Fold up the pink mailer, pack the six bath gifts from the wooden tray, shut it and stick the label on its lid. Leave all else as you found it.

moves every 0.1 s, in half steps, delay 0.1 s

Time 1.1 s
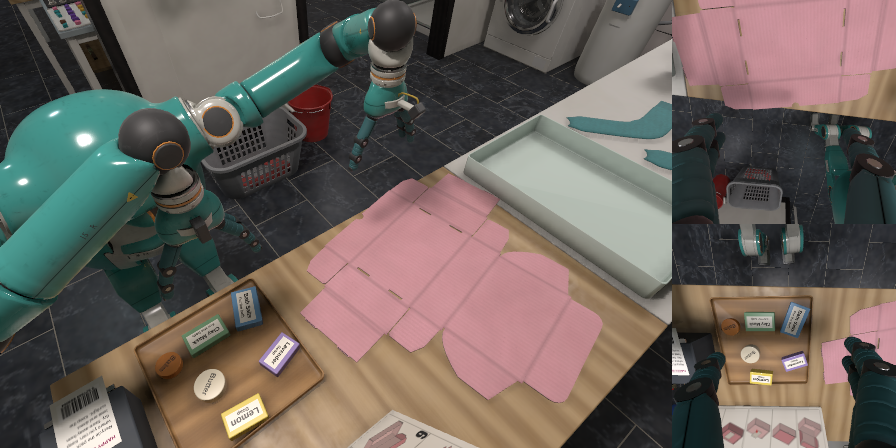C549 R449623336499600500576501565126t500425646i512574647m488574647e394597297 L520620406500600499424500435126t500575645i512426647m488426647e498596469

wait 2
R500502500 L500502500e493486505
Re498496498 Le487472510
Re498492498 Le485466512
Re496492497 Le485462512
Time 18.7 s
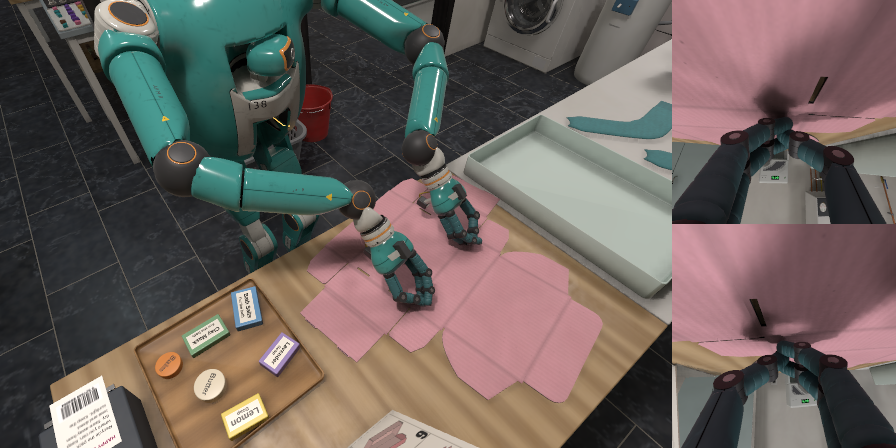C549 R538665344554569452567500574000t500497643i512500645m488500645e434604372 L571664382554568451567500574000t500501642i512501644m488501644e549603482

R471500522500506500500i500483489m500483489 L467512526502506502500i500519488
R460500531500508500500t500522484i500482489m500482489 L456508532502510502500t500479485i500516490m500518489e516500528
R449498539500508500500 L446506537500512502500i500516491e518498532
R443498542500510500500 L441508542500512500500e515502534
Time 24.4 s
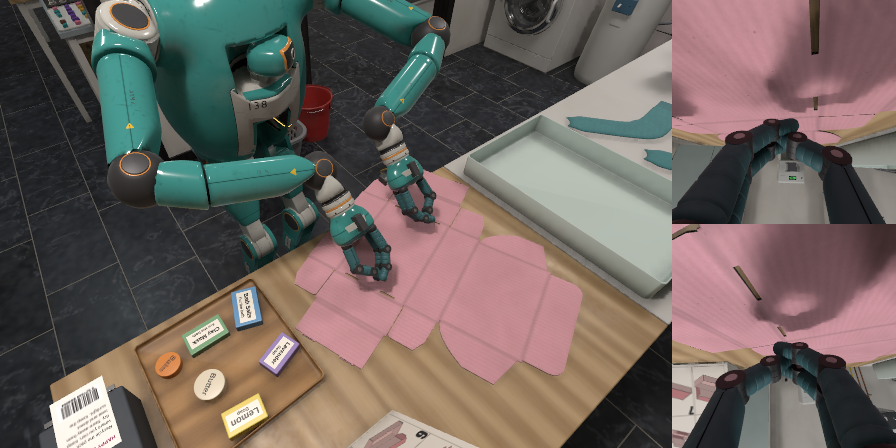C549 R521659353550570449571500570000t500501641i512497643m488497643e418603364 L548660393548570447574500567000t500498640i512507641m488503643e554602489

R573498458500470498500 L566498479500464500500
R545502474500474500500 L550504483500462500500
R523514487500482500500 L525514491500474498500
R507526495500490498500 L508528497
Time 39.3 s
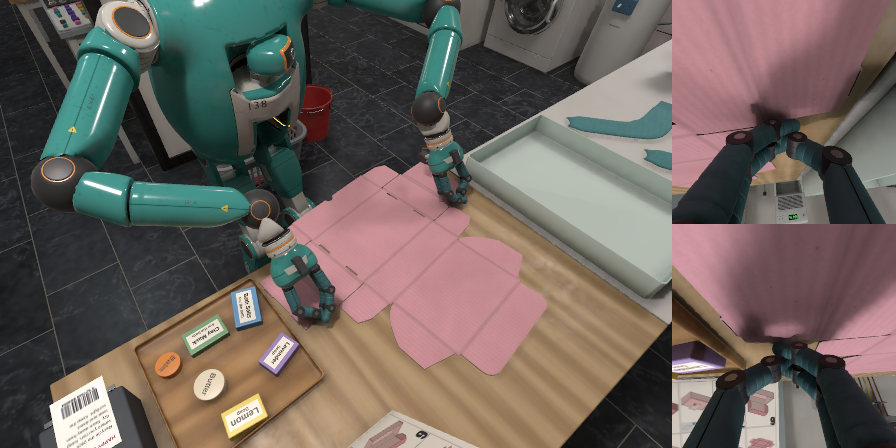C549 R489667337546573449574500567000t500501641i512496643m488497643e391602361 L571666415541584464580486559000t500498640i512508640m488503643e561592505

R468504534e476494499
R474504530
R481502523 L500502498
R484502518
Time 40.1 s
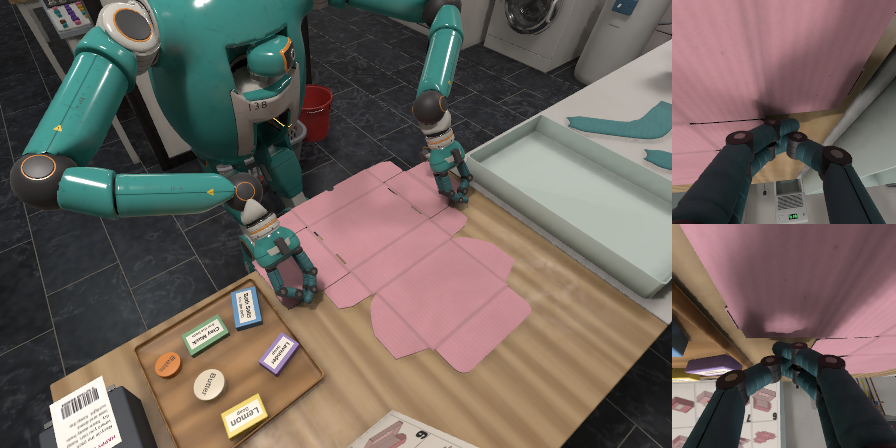C549 R481665346546573450574500567000t500501641i512496643m488497643e384600361 L572664414541584464580486559000t500498640i512508641m488503643e561591505

R502474500 L502474500t500483488i500510493m500515491
Lt500484490i500509495m500514492
Lt500484489i500510494
R500500500 Li500510494
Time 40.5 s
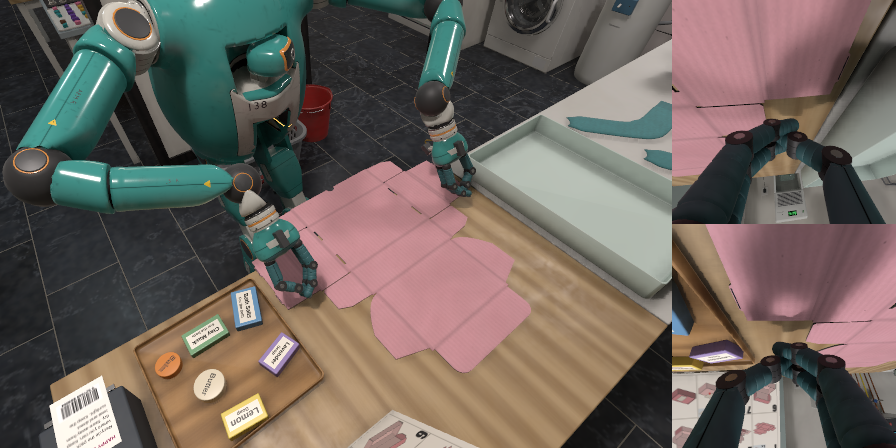C549 R482660346546573450574500567000t500501641i512496643m488497643e384597360 L572660414541584464580486559000t500498641i512507641m488503643e562588506

Lt500487492i500507496m500512494
hold
hold
Lt500489493i500505496m500510494
Lt500490494i500505497m500509495
Lt500489493m500510494
Lt500485490i500508495m500513492
Lt500486491
Lt500485490
Li500509495
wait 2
Li500508495
Lt500486491m500512493
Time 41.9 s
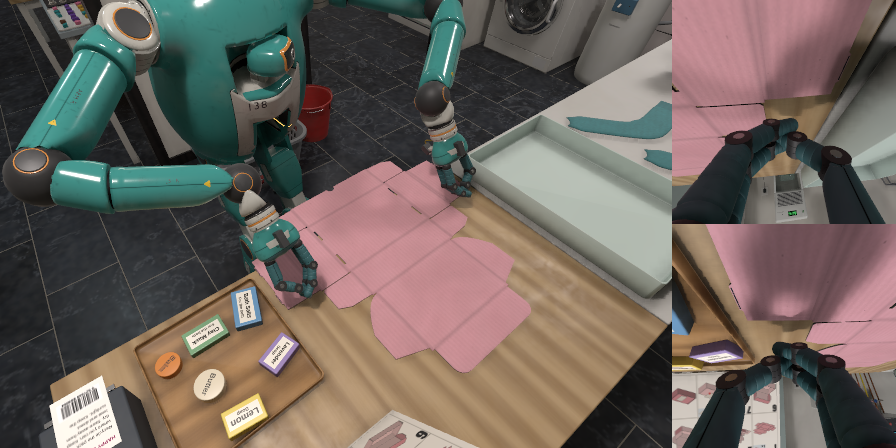C549 R482660346546573450574500567000t500501641i512496643m488497643e383597360 L572660414541584464580486559000t500498641i512506642m488503643e562588506

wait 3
R508490497509500495500t500521485i500484490m500483489 L482494498498500500500
R517478494523498489500t500508494i500497497m500496496 L460486499494500501500t500492495i500502498m500507496
R527466488534498482500t500482503i500520503m500520503 L437482498490500499500t500504501i500492503m500496501
R534460485545498476500t500465505i500535504m500535504 L419480498486498498500t500512504i500485505m500489503e498504496
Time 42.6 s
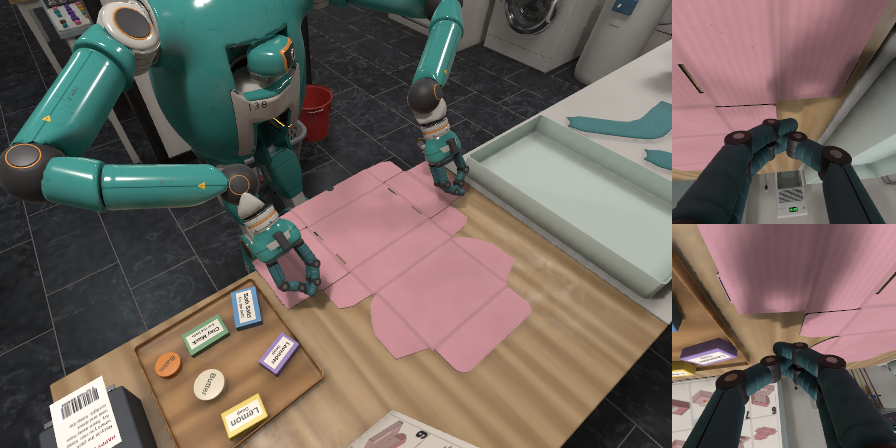C549 R484657345551576458573488567000t500501641i512498643m488498643e382595360 L566657414541582461580488559000t500498641i512506642m488502644e562588506

R536462479551496473500 L409482498484498498500t500512505i500485505m500489503
R533468474551496473500t500469504i500530503m500529502 L409484498484498500500t500512504
R532476470551498473500i500516500e500520502 L407492500484498500500m500492502
R530482464551498471500e507564509 L409492500486500498500
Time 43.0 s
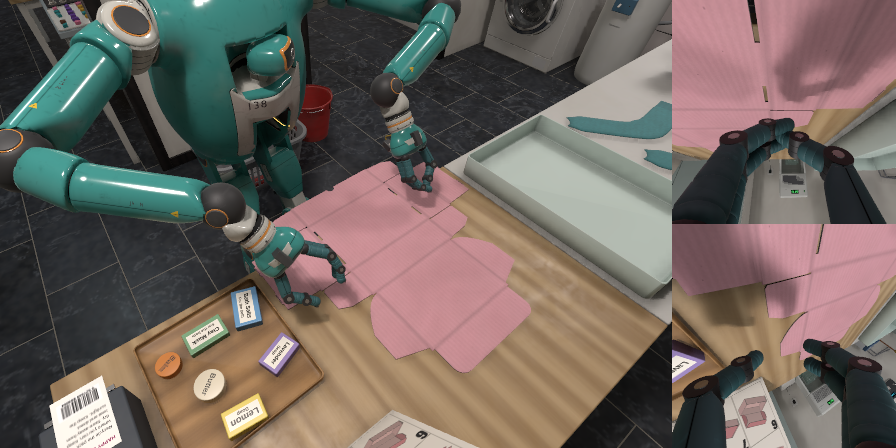C549 R492649341566574488566450556050t500466646i512532647m488533647e381589360 L546654413542577452579495561000t500500641i512503642m488497644e561591504

R525492460551496471500e518588516 L407498500488500500500
R523492459549496472500e537584519 L397500495490500499500
R523498459549498472500e557570519 L376508490t500511505
R523498461543498474500e566548514 L372512494
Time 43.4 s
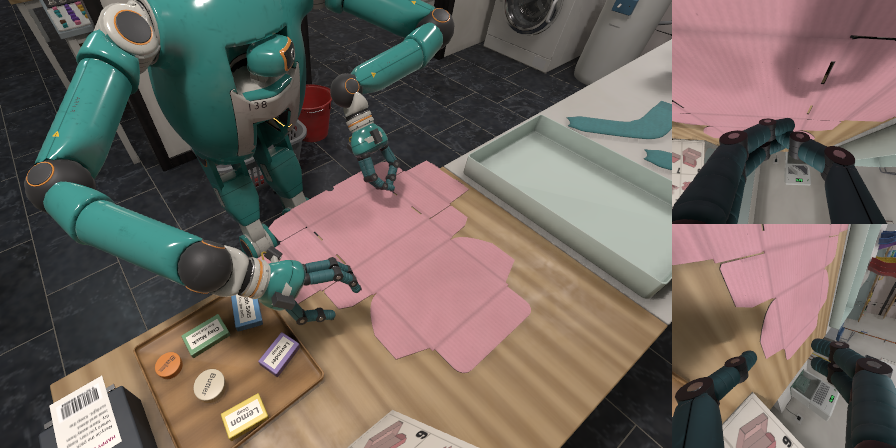C549 R498647333580558515551420532060t500461646i512538646m488538647e386605362 L524653413543572445579500562000t500500640i512503642m488497644e557599495

R516504470534498482500e564530510 L387522513
R510502481521500487500e545516504 L419530529
R505496491509500493500 L448536535
L472542532
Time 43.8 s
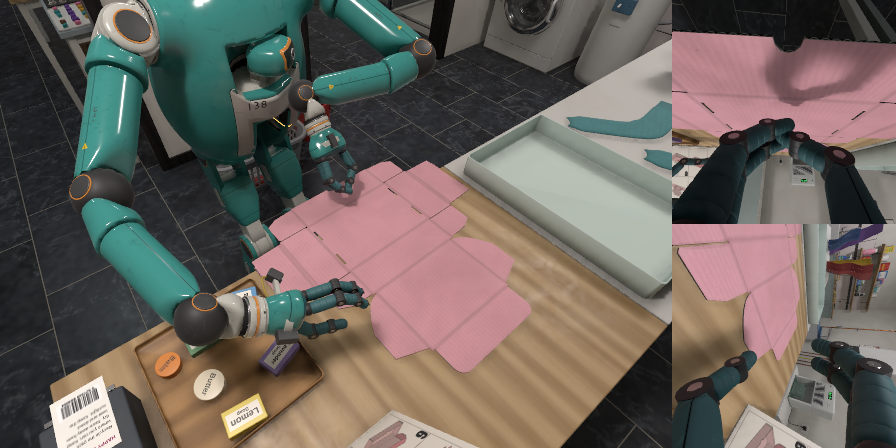C549 R502647328587541528539409513060t500461646i512538646m488538647e398612365 L501658416543572445579500562000t500500640i512503642m488497644e545610480

L486532518
L495522507
L498516502
R500502500 L500514500
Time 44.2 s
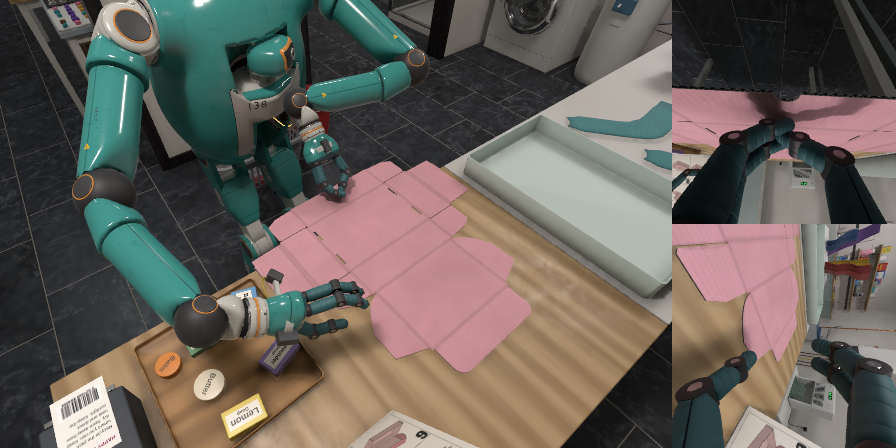C549 R502647328587541528539409512060t500461646i512538646m488538647e399613365 L499665420543572445579500562000t500500640i512503642m488497644e542616481

L500514502
L500512502
hold
hold
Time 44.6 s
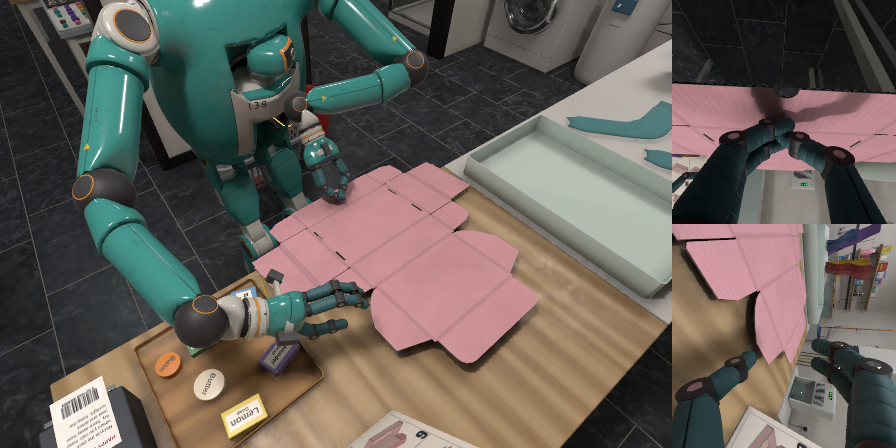C549 R502647328587541528539409513060t500461646i512538646m488538647e399613365 L499667420543572445579500562000t500500640i512503642m488497644e542617481

hold
R502510502 L500502500t500517505i500481505m500487503
R507524505 L500504500
R511536507 L500506500
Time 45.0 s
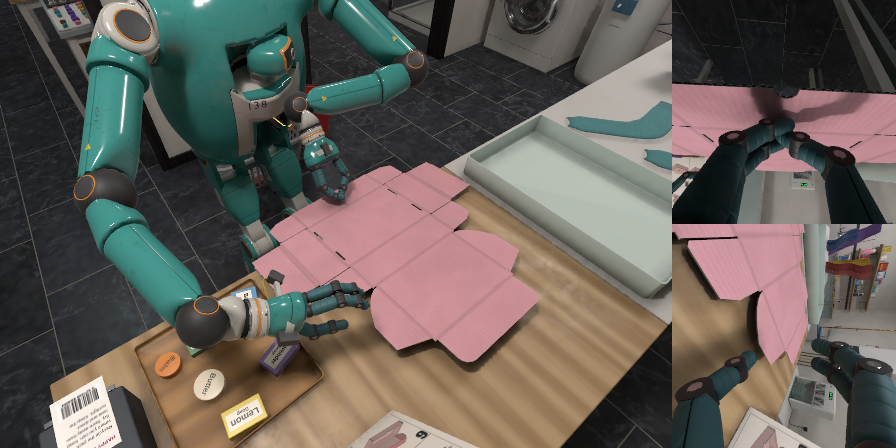C549 R502648328587541528539409513060t500461646i512538646m488538647e399613365 L499667420543572445579500562000t500500640i512503641m488496644e542617481

R513540508
R511534507 L500502498i500489504m500498500
R507524505 Li500492503
Li500493502
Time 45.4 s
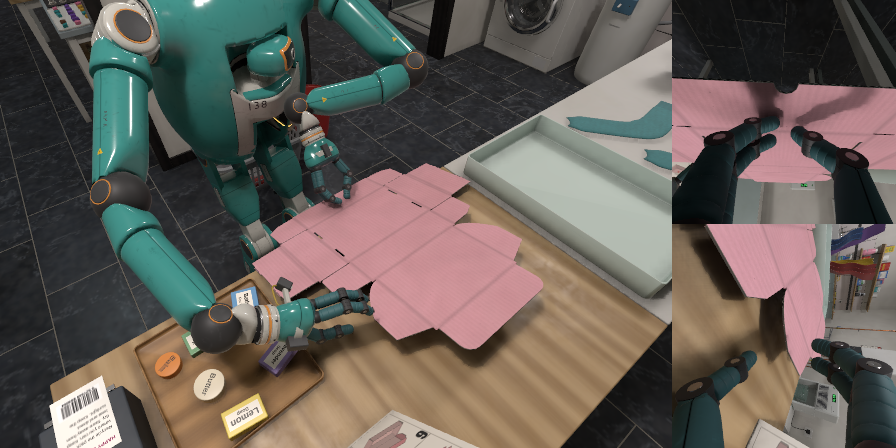C549 R505656330587541528539409513060t500461646i512538646m488538647e403617367 L499668420543572445579500561013t500516645i512487646m488484647e542618482

R500504500
Li500495501
hold
R502500502 Li500497501
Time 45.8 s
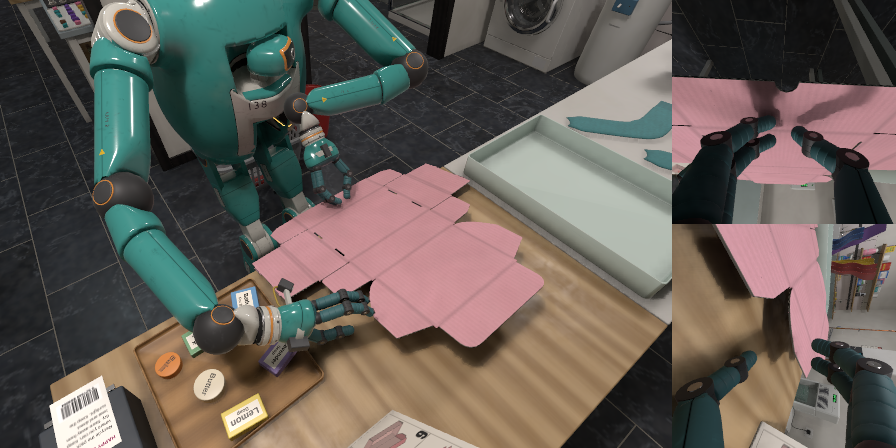C549 R505657330587541528539409513060t500461646i512538646m488538647e404617368 L499668420543572445579500561016t500517645i512483647m488484647e542618482

R516500512
R531500524 Li500498501
R549500538
R561502549e521504505 Li500499501
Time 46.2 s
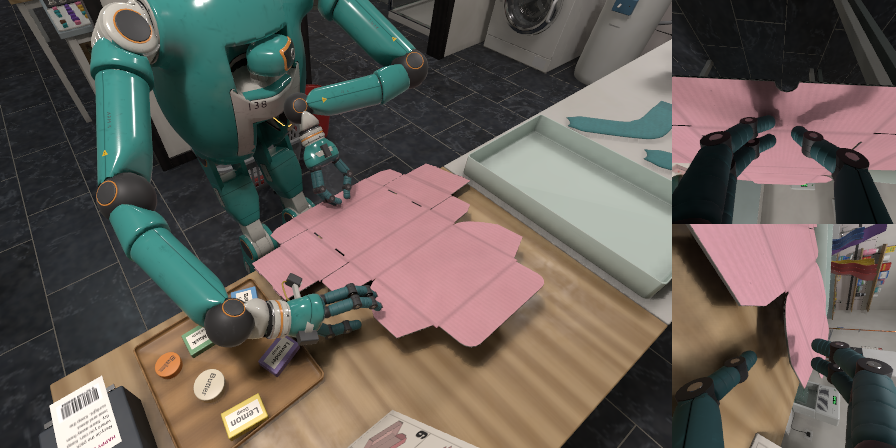C549 R509657334587541528539409513060t500461646i512538646m488538647e405618368 L499668420543572445579500561016t500517645i512482647m488484647e542618482

R563502552
R558500545
R545502535 Li500499500
R527502521 L500500500i500499500
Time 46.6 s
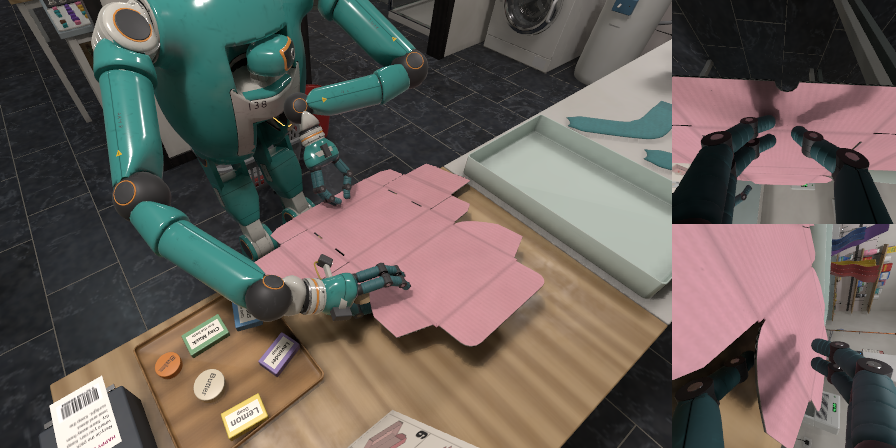C549 R523658344587541528539409513060t500461646i512538646m488538647e411619370 L499668420543572445579500561016t500517645i512483647m488484647e542618482

R513500508 L500490498i500501500
L502478498
R500500500 L509468493498498498500i500501500e509478491
L520462485496498497500
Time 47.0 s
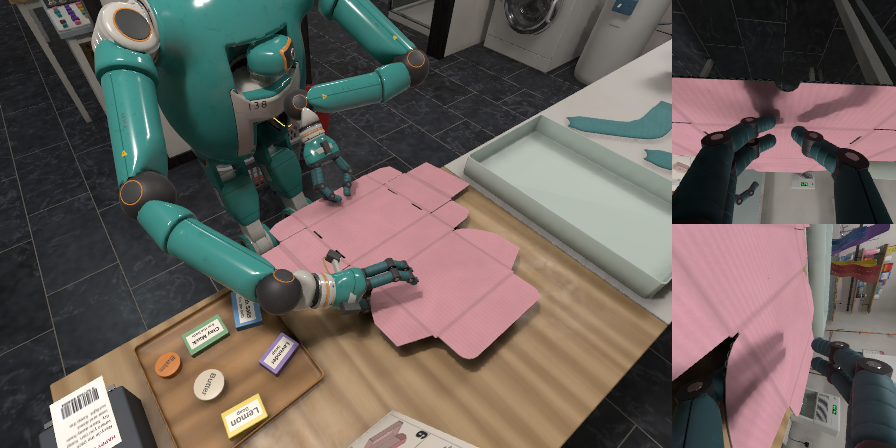C549 R525658346587541528539409513060t500461646i512538646m488538647e413620371 L499666420543572445579500561016t500517645i512483647m488484647e542617481

L546460464491500493500
Rt500501499 L571468444489500491500
L572492434491500493500
L560516434e508482501
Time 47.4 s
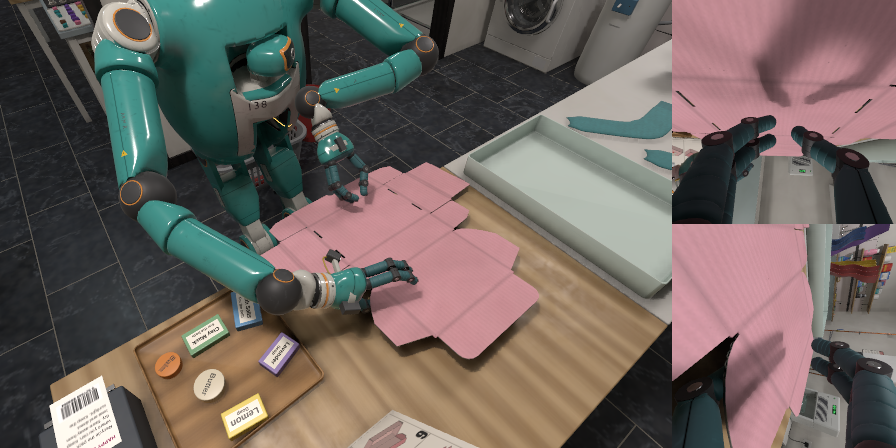C549 R525658346587541528539409513060t500461646i512538646m488538647e413620371 L511657410547566441578500562016t500517645i512483647m488484647e547609482

L539534455498500498500e500498498
L516540480
L501534496
R500498502 L502526502
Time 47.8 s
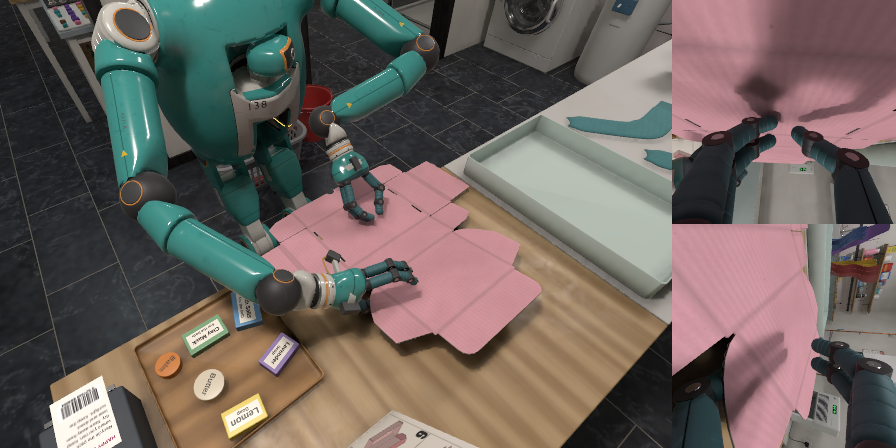C549 R525658346587541528539409513060t500461645i512538646m488538647e413620371 L517663401548564439578500562014t500517645i512486646m488484647e547608482

R497492506492496497500 L502524504
R494484513479488495500 Li500497502
R487474522464480490500 Li500496503
R480470533452474486500t500502501 Li500495503
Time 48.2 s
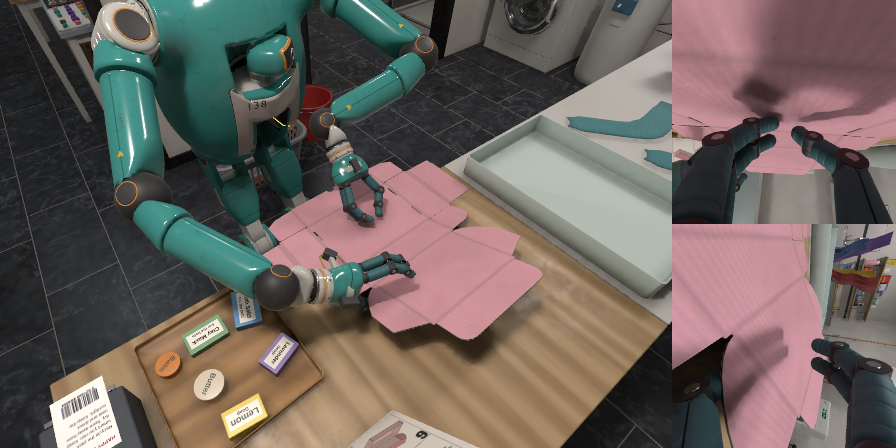C549 R524656348586541529535410525061t500460645i512538646m488538647e411620371 L517664401547563439579501562014t500517645i512487645m488484647e547609482

R474474536447470483500e454498490 Li500495504
R472480536445470483500 Li500494504
R472484536445470483500t500503500
R470488536447470481500 Li500493504
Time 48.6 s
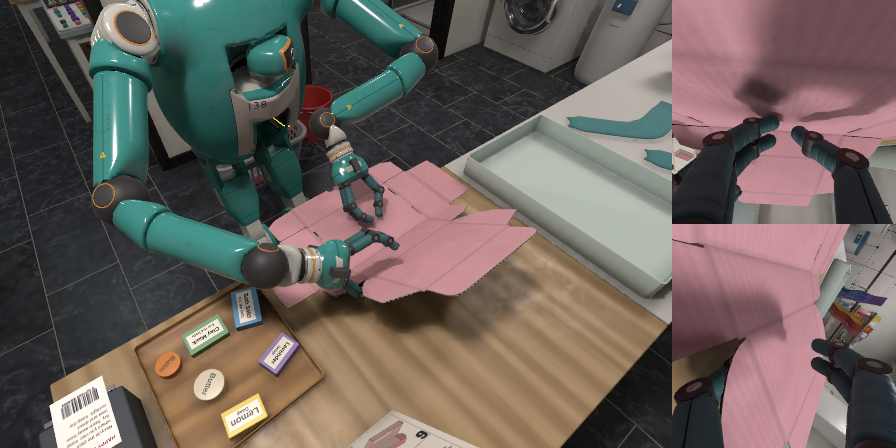C549 R518651356585542531513426566061t500460646i512538646m488538647e402620369 L517664401547563439579501562014t500517645i512487645m488484647e547610482

R470494534447470481500 Li500492504
R470500534447470481500t500504500
R468502534447470481500t500504499e463506507 Li500491505
R464506535449470480500e461506507
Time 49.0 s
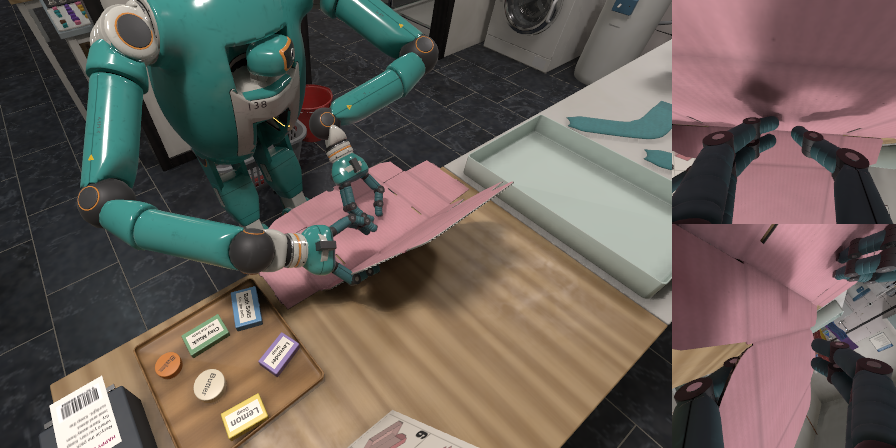C549 R512650364584542534485458590061t500460646i512538646m488538647e393623370 L517664401547563439579501562014t500517645i512487645m488484647e547610482

R462508537453472482500e459510509 Li500490505
R459512542459474483500e457512512
R459512542474480489500 Li500489505
R461516543487486496500
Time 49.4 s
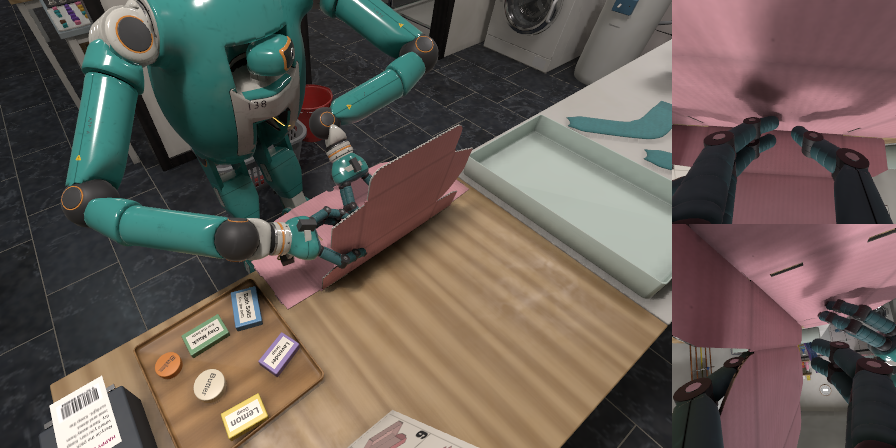C549 R503651372583543537462493592060t500461645i512538646m488538647e384624372 L517664401547563439579501562014t500517645i512486646m488484647e547609482

R463520543496490501500 Li500488504
R465524539502494502500 Li500488504
R475522527504496501500
R486516516502496502500 Li500487504
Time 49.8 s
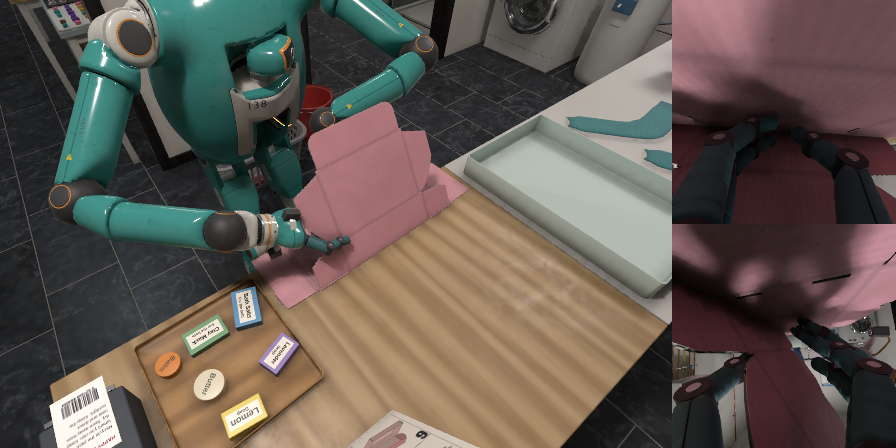C549 R495655382581543541456497590060t500461645i512538646m488538647e376626375 L517664401547563439579501562014t500517645i512486646m488484647e547609482

R495510505t500503500 Li500487505
R500504498502500502500
R509492489 Li500486505
R518484480500502500500
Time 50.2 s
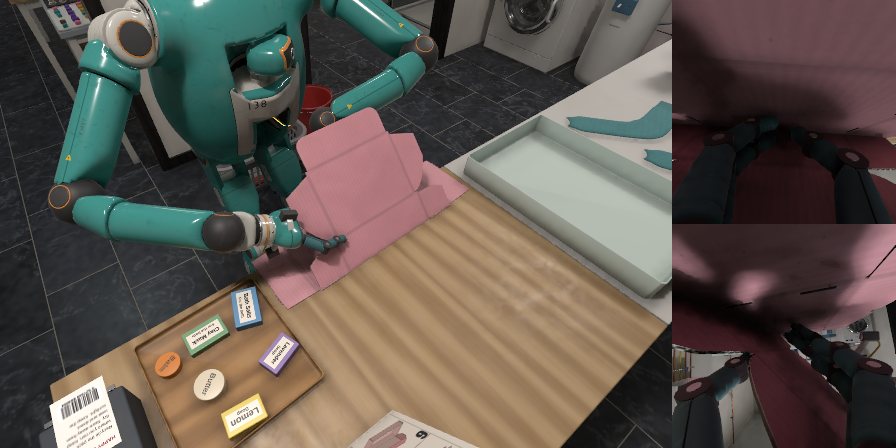C549 R494656383580543542455496589059t500462645i512538646m488538647e374627376 L517664401547563439579501562014t500517645i512486646m488484647e547609482

R532484464500504498500
R540492450500506500500 Li500486505
R545502444502506502500t500501500e551494485 Li500485505
R547512444506508503500t500500501e555496489
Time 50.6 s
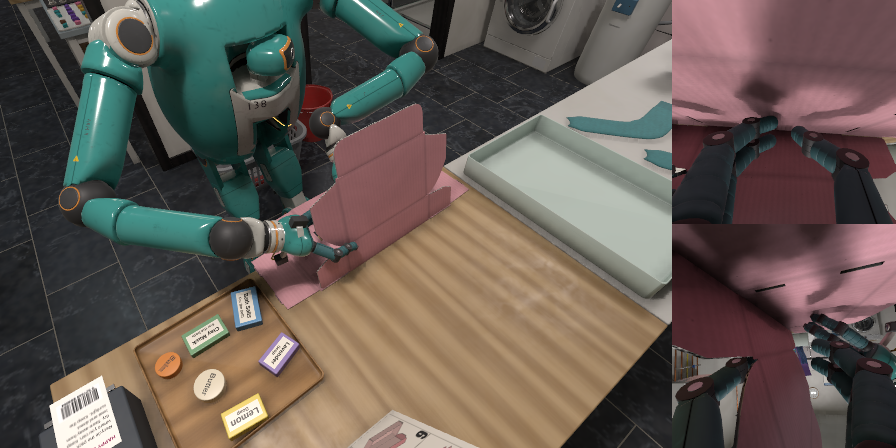C549 R501653374581543540458496591058t500463645i512538646m488538647e381627374 L517664401547563439579501562015t500517645i512485646m488484647e547609482

R539522455511508505500
R526528470511506505500t500498500
R514520484506504503500 Li500484505
hold
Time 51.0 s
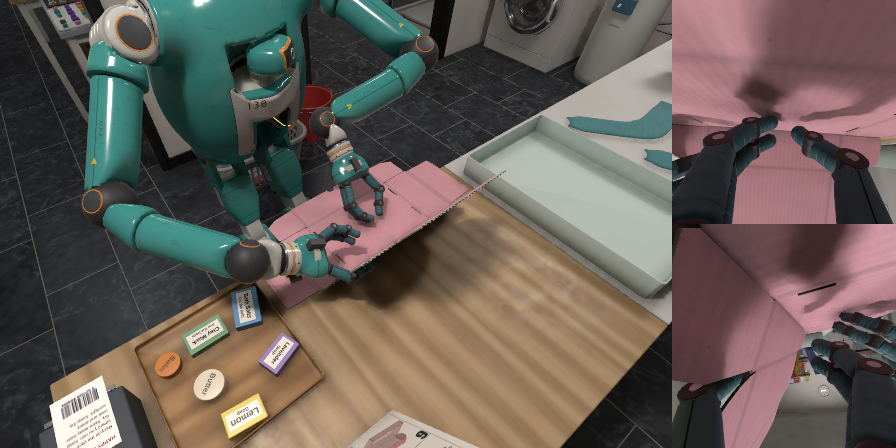C549 R508658366581543539462488592059t500462646i512538646m488538647e391627374 L517664401547563439579501562015t500517645i512485646m488484647e547609482

hold
R500502498
hold
R501504496 Li500483504
R501504494
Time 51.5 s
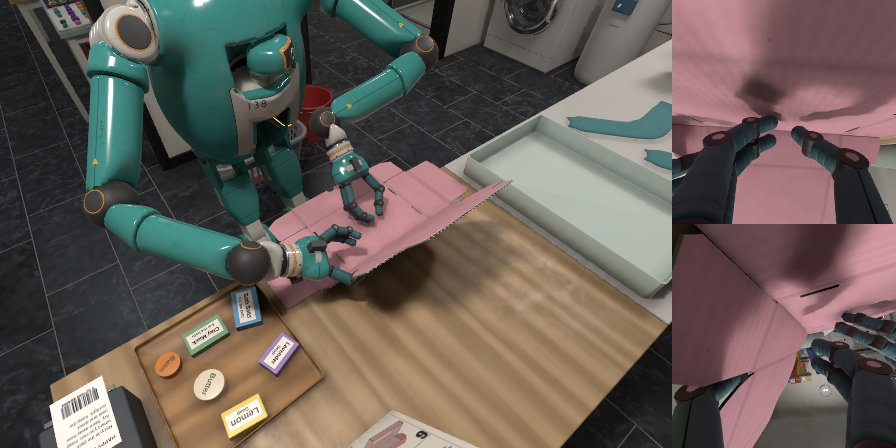C549 R508658366582543539462488592060t500461646i512538646m488538647e392627374 L517664401547563439579501562015t500517645i512485646m488484647e547609482

hold
Li500483505
hold
hold
R498502496499502508500
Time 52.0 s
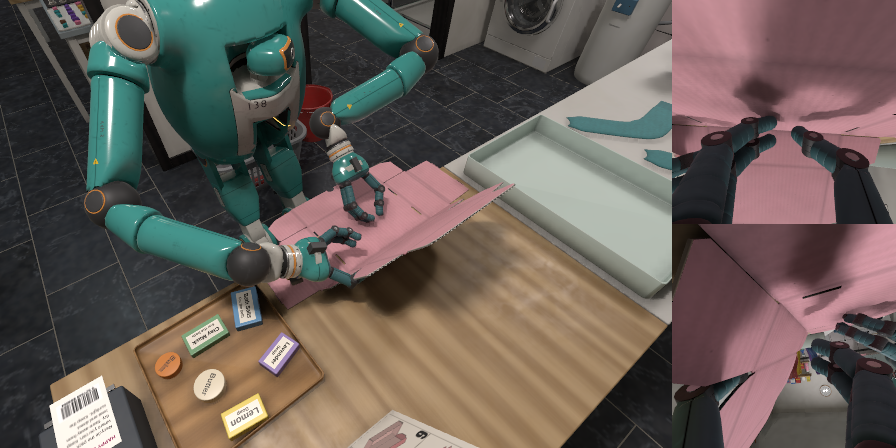C549 R508658366582543539462488592060t500461646i512538646m488538647e392627374 L518664401547563439578501562015t500517645i512484646m488484647e547609482

R495502493496504517500
R491502489495506525500
R486502488494508533500
R484502486493510541500
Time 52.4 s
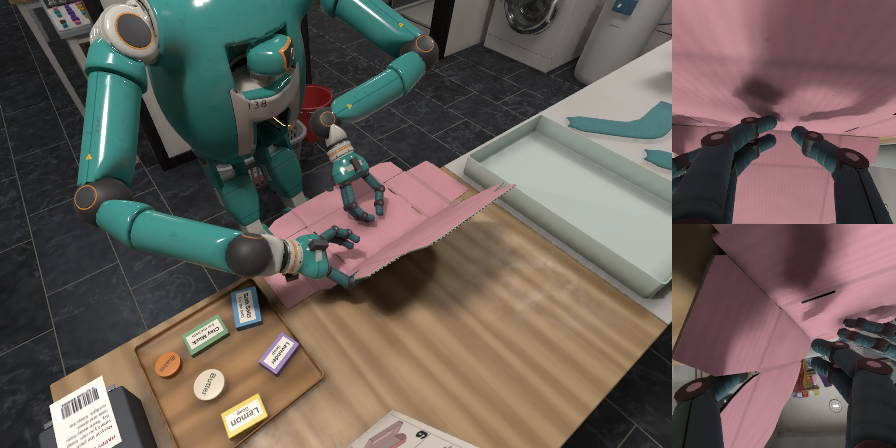C549 R506659364576555535468486594060t500461646i512538646m488538647e392623370 L518664401547563439578501562015t500517645i512484646m488484647e547609482

R482504484492512547500
R482504484492512547500
R486504484493512543500 Li500483506
R488502485494510533500
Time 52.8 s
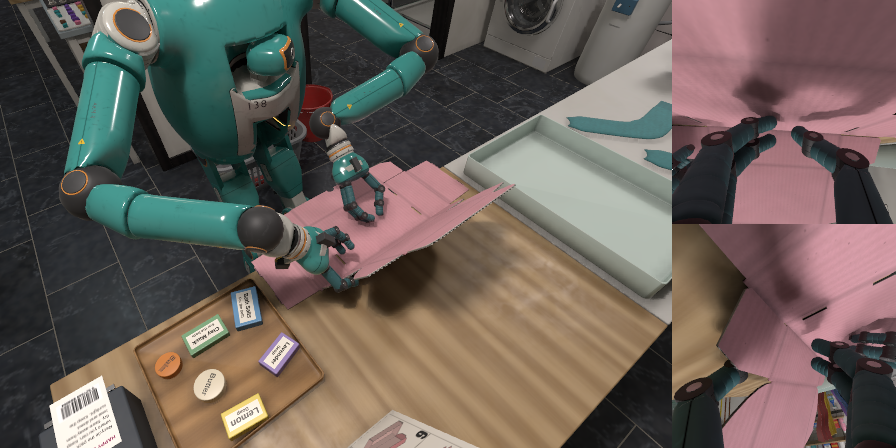C549 R502659360555580525482483597060t500461646i512538646m488538647e395610364 L518664401547563439578501562015t500517645i512484646m488484647e547609482

R491500493497506523500
R483492506498502514500
R473480524e475478491
R469476542496492499500 Li500482505
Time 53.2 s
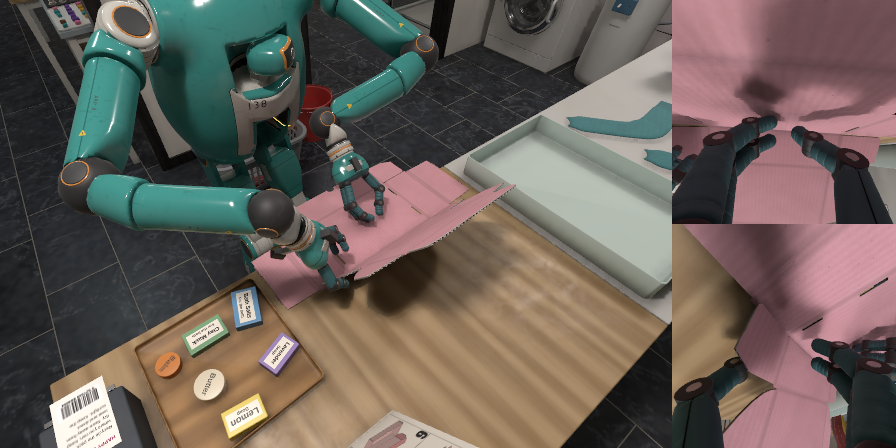C549 R499659360544588520488483598060t500461646i512538646m488538647e399605362 L517664402547563439579501562015t500517645i512485647m488484647e547609482

R475478556491484495500
R492486564485472492500
R508496563481462490500
R531510556479458491500t500502500
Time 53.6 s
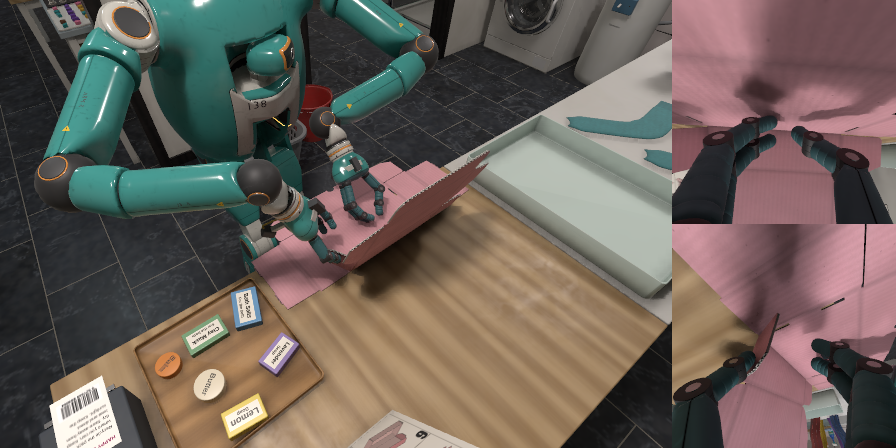C549 R494654371544588519476491597061t500460646i512538646m488538647e392602361 L517664402547563439579501562015t500517645i512485647m488484647e547609482

R550522542479460491500t500503500
R557532521483468490500 Li500481505
R555538503487476494500
R541532493494486497500
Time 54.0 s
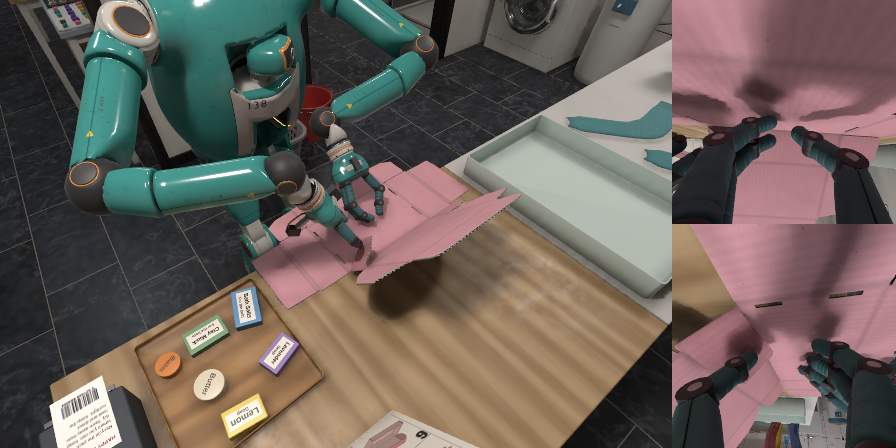C549 R504659381545587518447510584059t500462646i512538646m488538647e401606362 L517664402547563439579501562015t500517645i512484647m488484647e547609482

R525520491498496498500
R511510493
R503502496
R498482498t500499500 Li500481504
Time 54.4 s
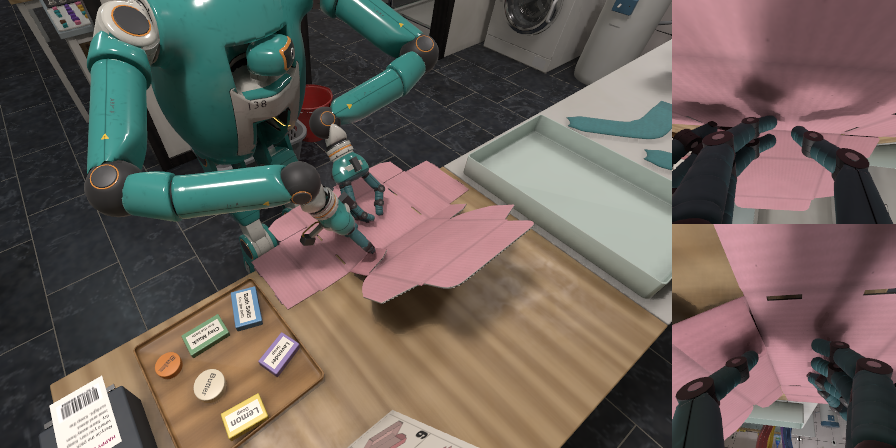C549 R509662380545587518444512582058t500463646i512538646m488538647e407608364 L517664402547563439579501562015t500517645i512484647m488484647e547609482

R494462501500502502500t500498500
R492448497502512504500
R487444492503528508500 L500518500
R482448486508554513500 L500506500
